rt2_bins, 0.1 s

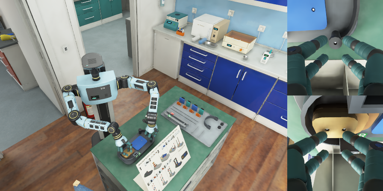R 626 122 79, 50 31 -81, -52 85 0, 23, tips 18 -20 131, 19 20 131, -19 20 131, -19 -20 131. L 555 327 109, 0 0 -100, -47 88 0, 23, tips 18 20 131, 19 -20 131, -19 -20 131, -19 20 131. Base. Camera 1374 34 1314, -71 20 -67, 28 96 -1

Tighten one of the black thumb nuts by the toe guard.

0 128 128 128 128 128 128 199 128 128 128 128 129 128 128 128 128 128 128 128 128 128 125 128 128 146 208 128 127 127 128 130 127 128 130 127 128 126 127 128 128 128
